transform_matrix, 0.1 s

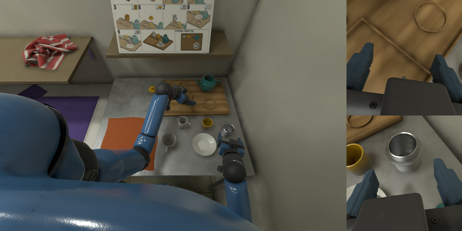R 452 -144 88, 84 1 -54, 1 -100 0, 82. L 630 112 97, 55 -45 -71, -63 -78 0, 86. Base. Head 19 57. Camera 96 23 738, 51 18 -84, 32 -95 0
right matrix: 0.541 0.012 0.841 0.452 0.006 -1.000 0.011 -0.144 0.841 -0.001 -0.541 0.088; gripper: 0.082
left matrix: 0.549 -0.630 0.549 0.630 -0.444 -0.776 -0.448 0.112 0.709 0.002 -0.706 0.097; gripper: 0.086
base: 0.000 0.000 0.000
head: 0.331 1.000

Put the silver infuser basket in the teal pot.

right matrix: 0.539 0.014 0.842 0.464 0.008 -1.000 0.011 -0.144 0.842 0.000 -0.539 0.088
left matrix: 0.548 -0.628 0.552 0.630 -0.442 -0.778 -0.446 0.112 0.710 0.001 -0.705 0.097
head: 0.329 1.000
